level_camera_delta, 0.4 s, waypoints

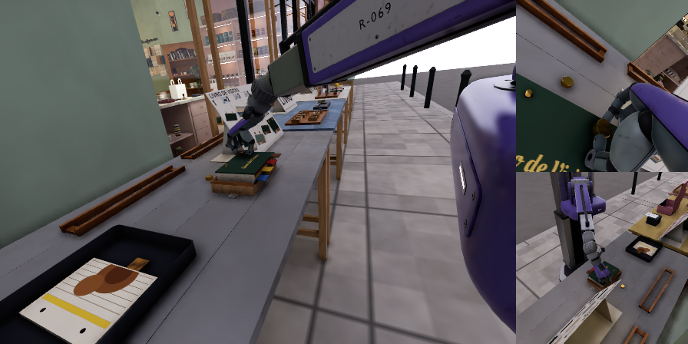R -84 246 739, 1 100 -2, -85 2 53, 3, tips 18 31 103, 18 65 105, 7 33 70, -8 28 64, -17 31 56. Base. Camera 1107, -5 39 92, 99 12 0

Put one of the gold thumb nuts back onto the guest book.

R501500498502589500497t501509496i502490495m500499501r500500499l501500501 B500500500
